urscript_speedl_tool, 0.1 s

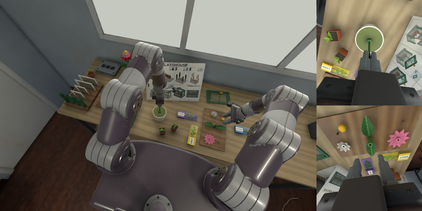R 428 831 376, -33 94 10, -26 0 -96, 40. L 9 796 471, 1 100 0, -1 0 100, 5. Base. Camera 1795, 0 87 50, 100 0 0

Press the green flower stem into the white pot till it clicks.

speedl(in_tool([0.001, -0.003, 0.002, 0.00, 0.00, 0.00]), a=5) # right
rq_move(146) # right
speedl(in_tool([-0.002, 0.005, -0.038, 0.00, 0.00, 0.00]), a=5) # left
rq_move(254) # left
set_base([0.000, 0.000, 0.00])
